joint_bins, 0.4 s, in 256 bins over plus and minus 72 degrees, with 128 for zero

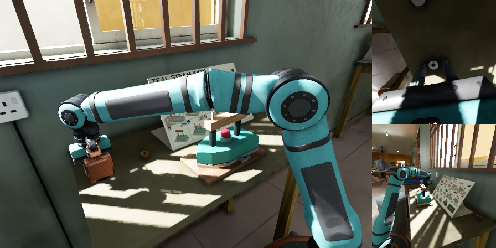R joints -54 18 82 0 80 -134, 516 632 13, 0 0 -100, 15 -99 0, 40. Camera -101 584 448, 82 -37 -44, -43 -90 -5

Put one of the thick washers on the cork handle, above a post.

128 128 128 128 128 128 70
